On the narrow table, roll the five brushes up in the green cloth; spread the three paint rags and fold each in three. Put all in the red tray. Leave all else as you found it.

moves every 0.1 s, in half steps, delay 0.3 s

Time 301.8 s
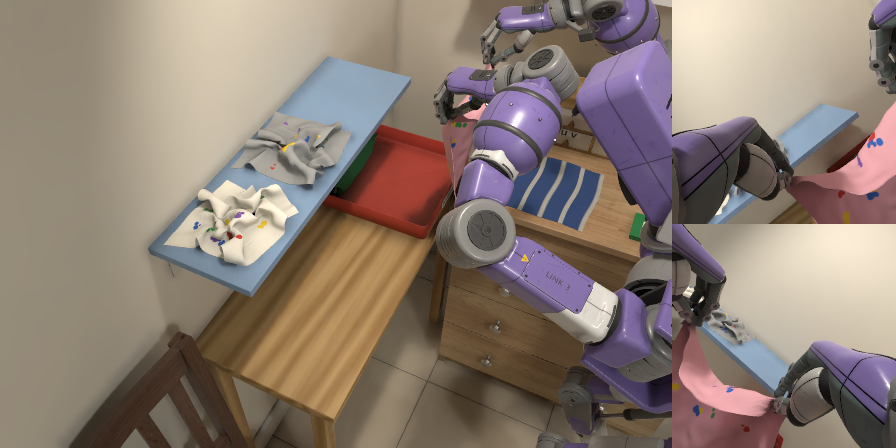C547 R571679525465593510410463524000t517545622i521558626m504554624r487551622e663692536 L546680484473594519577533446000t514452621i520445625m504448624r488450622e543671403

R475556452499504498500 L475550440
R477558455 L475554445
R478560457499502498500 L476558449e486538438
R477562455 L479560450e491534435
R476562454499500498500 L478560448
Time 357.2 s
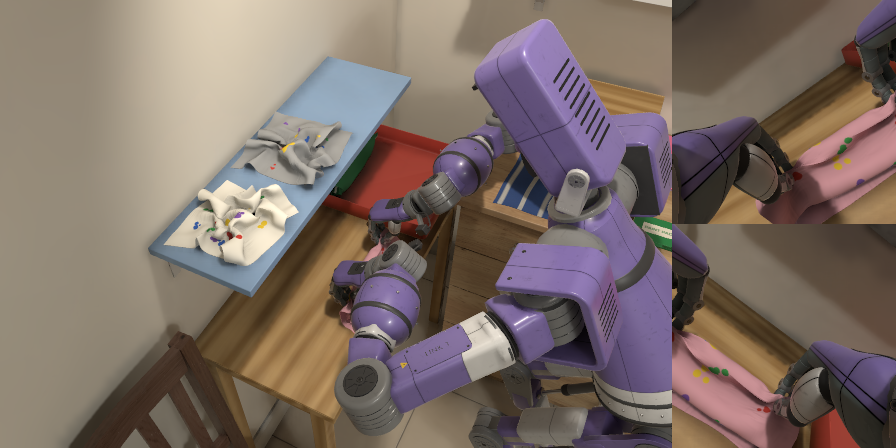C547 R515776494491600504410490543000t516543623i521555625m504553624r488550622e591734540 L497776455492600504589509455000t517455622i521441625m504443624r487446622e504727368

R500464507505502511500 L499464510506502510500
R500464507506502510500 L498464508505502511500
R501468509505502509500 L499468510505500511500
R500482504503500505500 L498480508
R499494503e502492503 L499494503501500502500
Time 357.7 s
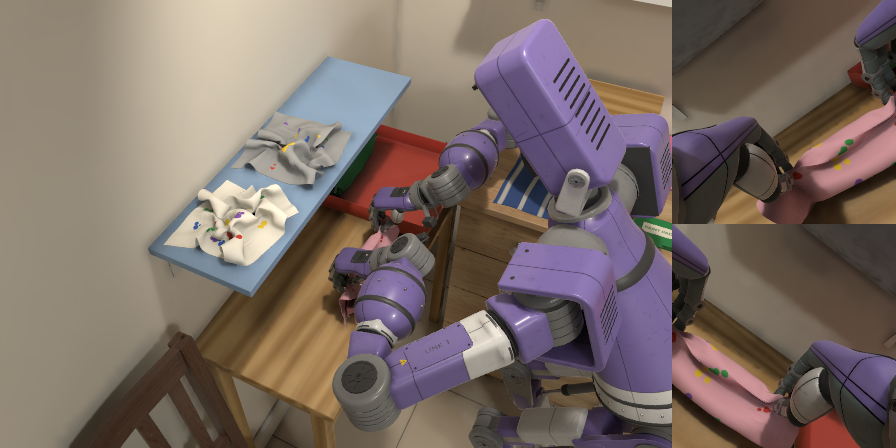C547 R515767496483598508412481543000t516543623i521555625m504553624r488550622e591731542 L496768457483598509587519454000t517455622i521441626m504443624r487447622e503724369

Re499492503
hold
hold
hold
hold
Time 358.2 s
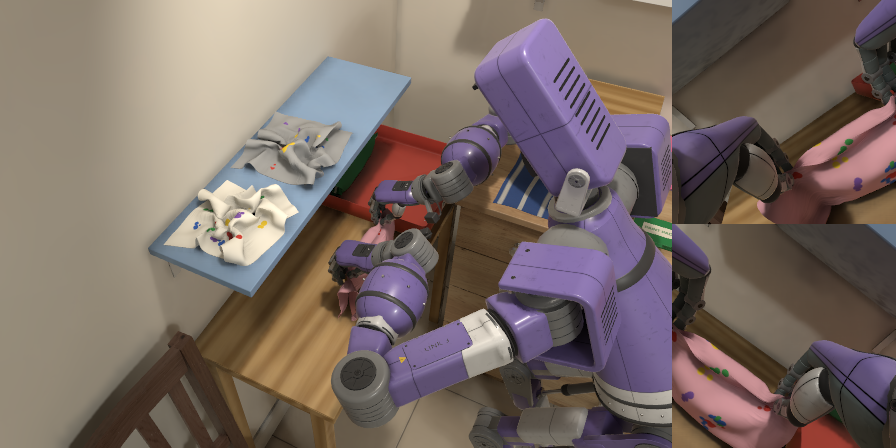C547 R515763497479597511413476543000t516543623i521555625m504553624r488550622e592729543 L496763458478597511586524455000t517455622i521441626m504443624r487447622e502723370

hold
hold
hold
hold
hold
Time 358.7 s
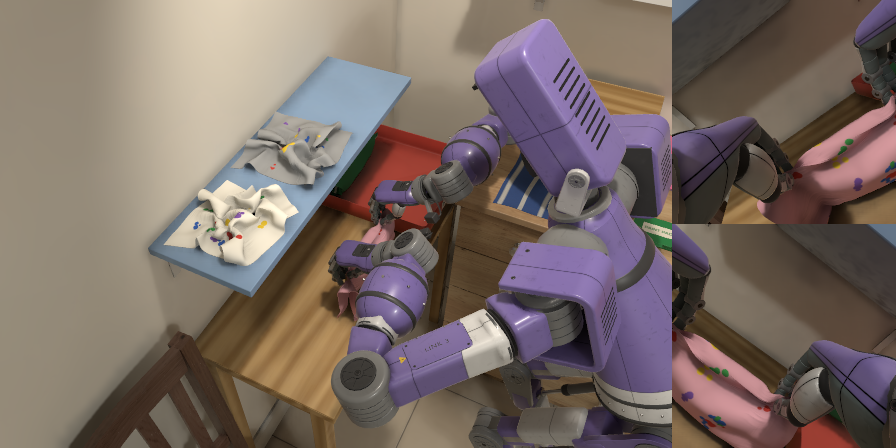C547 R515763497479597511413476543000t516543623i521555625m504553624r488550622e592729543 L496763458478597511586524455000t517455622i521441626m504443624r487447622e502723370

hold
hold
hold
hold
hold
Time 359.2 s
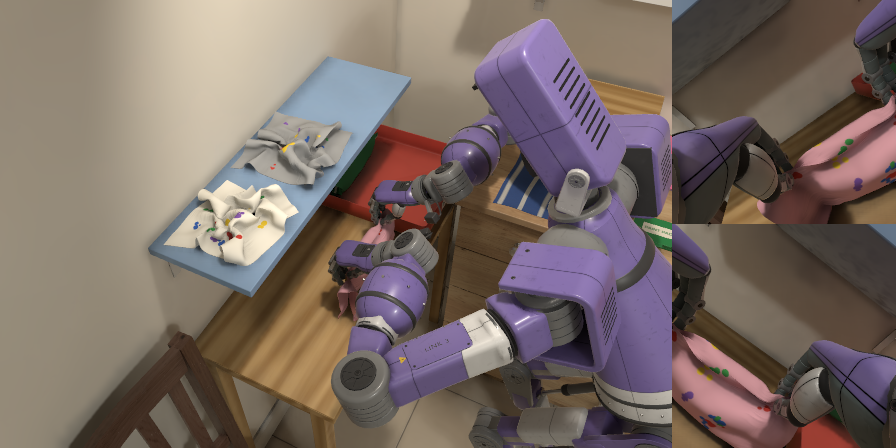C547 R515763497479597511413476543000t516543623i521555625m504553624r488550622e592729543 L496763458478597511586524455000t517455622i521441626m504443624r487447622e502723370

hold
hold
hold
hold
hold
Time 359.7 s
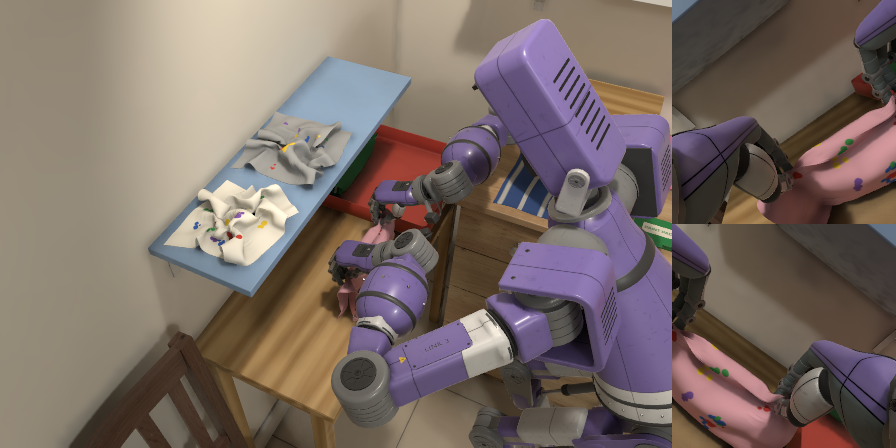C547 R515763497479597511413476543000t516543623i521555625m504553624r488550622e592729543 L496763458478597511586524455000t517455622i521441626m504443624r487447622e502723370

hold
R497484507504500510500 L496484505504502507500
R493468511508500516500 L490468511509502515500
R492462514510500520500 L489462513511502519500
R492466514510500520500 L489464513510502520500e497492507
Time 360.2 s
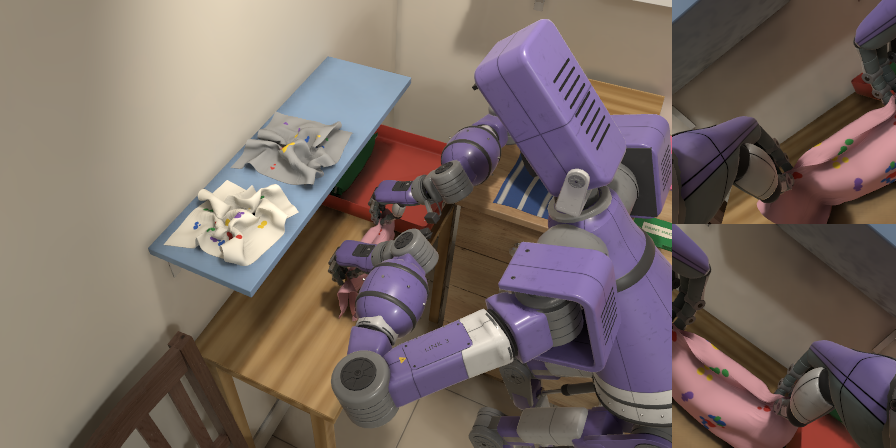C547 R515763497478597511413476543000t516543623i521555625m504553624r488550622e592729543 L496763459478597511585525454000t517455622i521441626m504443624r487447622e502723370

R491466515510500520500 L489466513510500520500e495492508
R491468515509502518500 L491470515510500517500
R490474518508500516500 L489474516509502515500
R488476519507500515500 L487476517507502515500
R488478519507500515500 L485478518507502515500
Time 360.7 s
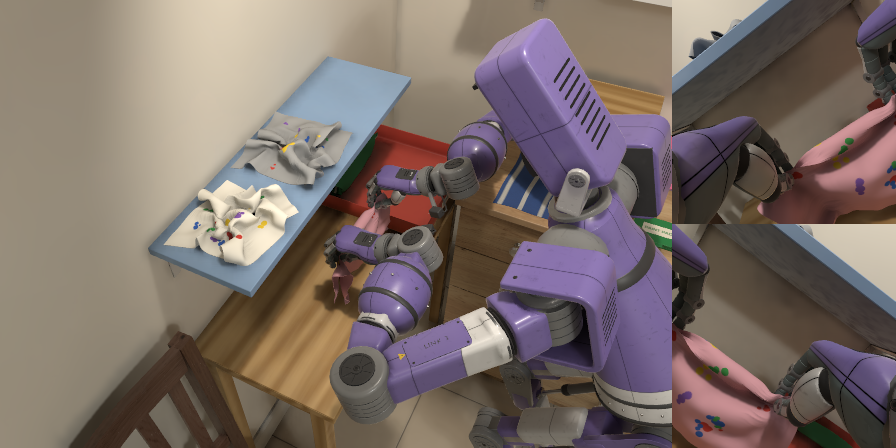C547 R512752501461590519419456540000t516543623i521555625m504553624r488550622e594727544 L492753463461590521579544457000t517455622i521441626m504443624r487447622e502722371

R488480519507500515500e511492507 L485480518508500514500
R488480519507500515500e511492507 L488480519508500514500
R487480522507500515500e509494504 L488482519508502514500
R487482522507500515500 L486482520509502515500
R488484519507500515500 L487484517508500514500
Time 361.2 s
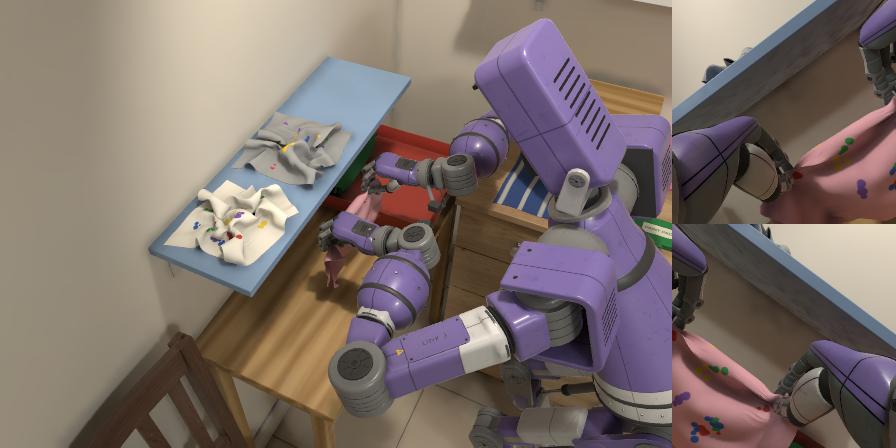C547 R508746507448582525427443536000t516543623i521555625m504553624r488550622e597726546 L488746468450582528571557460000t517455622i521441626m504443624r487447622e501723373

R491492512505500509500 L493490511
hold
hold
hold
hold
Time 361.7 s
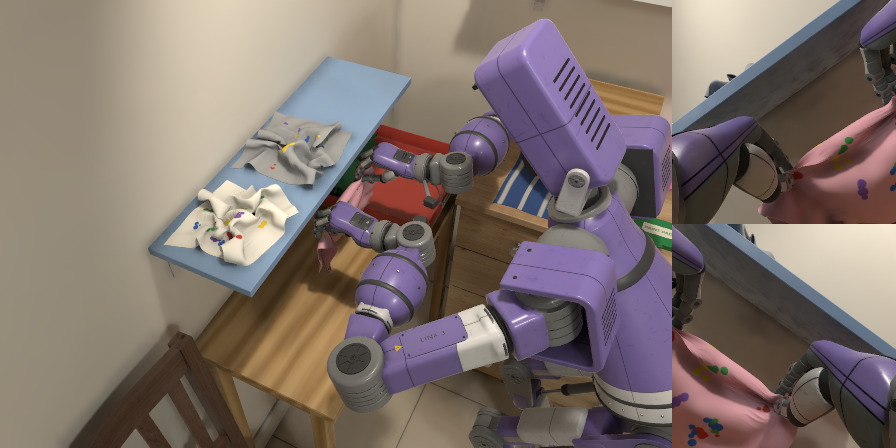C547 R505742511440575529433433533000t516543623i521555625m504553624r488550622e600726547 L485742472442575533565567463000t517455622i521441626m504443624r487447622e500724376

hold
hold
hold
hold
hold
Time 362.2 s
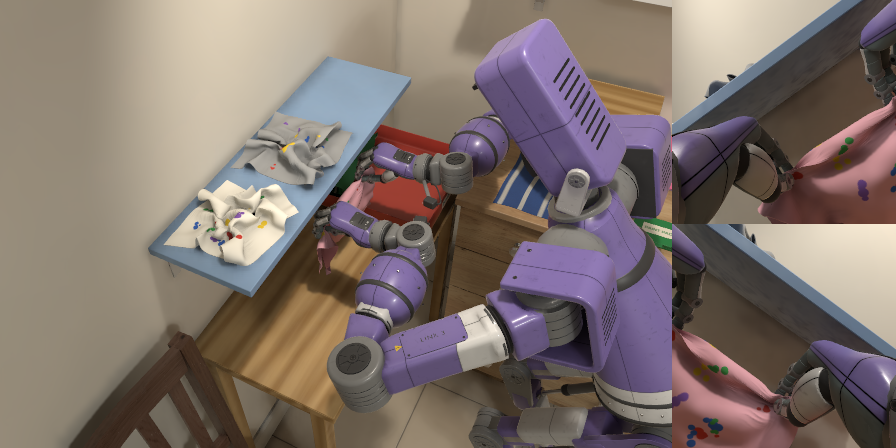C547 R505742511440575529433433533000t516543623i521555625m504553624r488550622e600726547 L485742472442575533565567463000t517455622i521441626m504443624r487447622e500724376

hold
hold
hold
hold
hold
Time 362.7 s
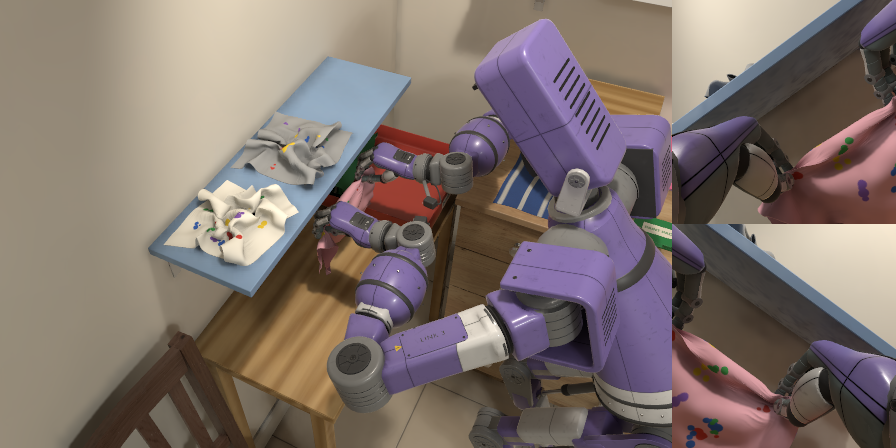C547 R505742511440575529433433533000t516543623i521555625m504553624r488550622e600726547 L485742472442575533565567463000t517455622i521441626m504443624r487447622e500724376

hold
hold
hold
hold
hold
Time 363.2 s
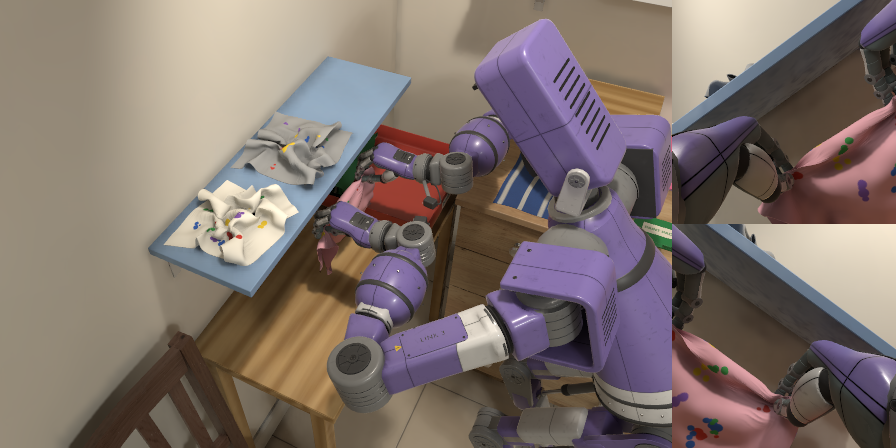C547 R505742511440575529433433533000t516543623i521555625m504553624r488550622e600726547 L485742472442575533565567463000t517455622i521441626m504443624r487447622e500724376

hold
R478502502 L478504502
R458506504 L455506504e501490486
R451508504 L448510504e501490490
R452510506 L451510504500498500500e501496495
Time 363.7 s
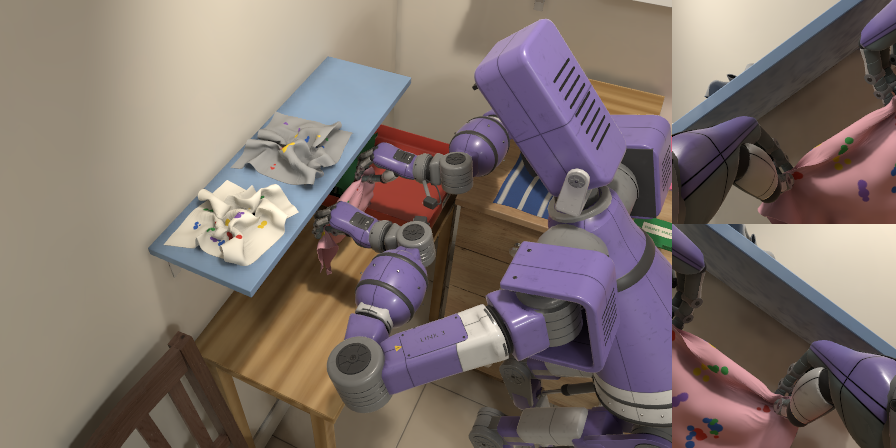C547 R505742511440575529433433533000t516543623i521555625m504553624r488550622e600726547 L485742472442575533565567463000t517455622i521441626m504443624r487447622e500724376

R452510506 L454510505e501498497
R455512507 L455512507
R458520507 L456518505
R459524509 L458522507
R461528510e480508486 L461528510
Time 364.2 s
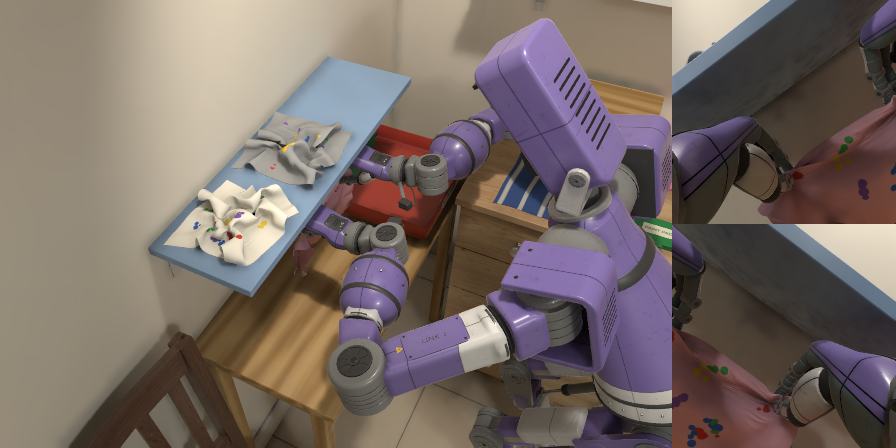C547 R491744513440575529433433533000t516543623i521555625m504553624r488550622e592726544 L471745474442575532565566464000t517455622i521441626m504443624r487447622e501722374

R463530509e479508485 L461532510
R466530506e482508485 L466532506
R473534505 L474532504
R493532500 L495532499
R512532493 L512532493
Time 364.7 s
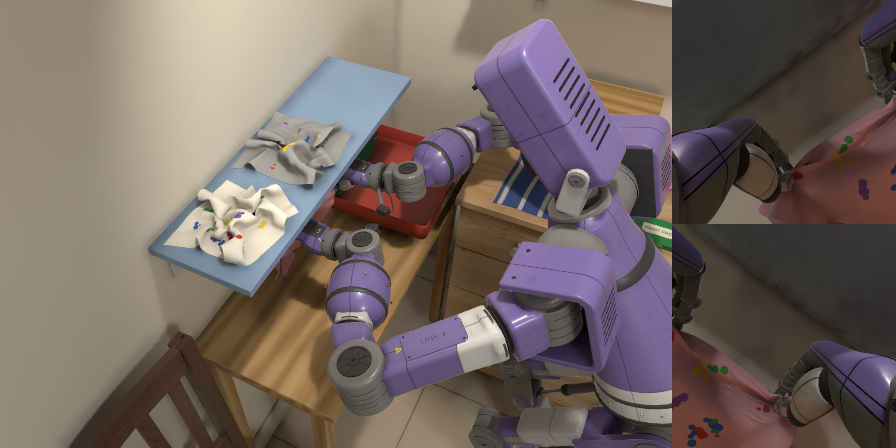C547 R480752515440575529433433533000t516543623i521555625m504553624r488550622e587729540 L460752476442575533565567464000t517455622i521441626m504443624r487447622e501724375

R523532488 L523530488e506512494
R527532486 L527532486e505510492
R528532485 L526534484e506512491
R528532485 L526532484
R528528485 L528528485
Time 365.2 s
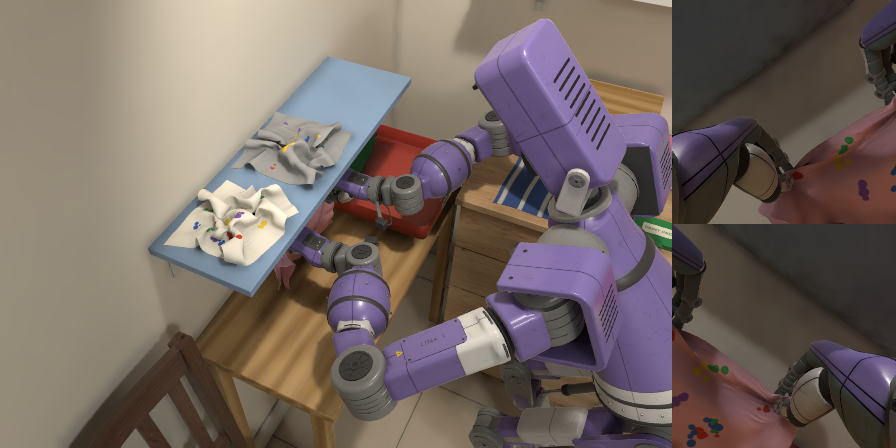C547 R481761514440574529433433533000t516543623i521555625m504553624r488550622e586734538 L461760475442574533565567464000t517455622i521441626m504443624r487447622e502728375

R530530484499500498500 L533530485
R530528484e513512502 L532528483499498498500
R533528485499500498500e513510502 L532528483
R533526485498500497500 L533526485498500497500
R533526482 L533526485
